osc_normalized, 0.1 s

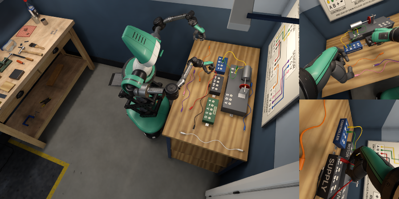R 592 182 113, 67 -29 -68, 42 91 3, 0, tips 18 39 106, 19 56 108, 6 45 63, -11 43 56, -22 42 51. L 417 395 228, 0 -34 -94, -100 -8 3, 9, tips 17 -30 106, 18 -64 108, 7 -43 74, -10 -40 66, -22 -39 60. Base. Camera 558 -827 1347, -26 43 -86, 93 34 -11

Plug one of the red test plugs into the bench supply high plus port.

[0.037, 0.004, 0.018, -0.024, -0.080, 0.069, 1.00, 0.000, 0.000, 0.000, 0.000, 0.000, 0.000, 0.000, 0.000, 0.000, 0.000, 0.000, 0.000, 0.000, 0.000, 0.000, 0.000, 0.000, 0.000, 0.000, 0.000, 0.000, 0.82, 0.000, 0.000, 0.000, 0.000, 0.000, 0.000, 0.000, 0.000, 0.000, 0.000, 0.000, 0.000, 0.000, 0.000, 0.000, 0.000, 0.000, 0.000]
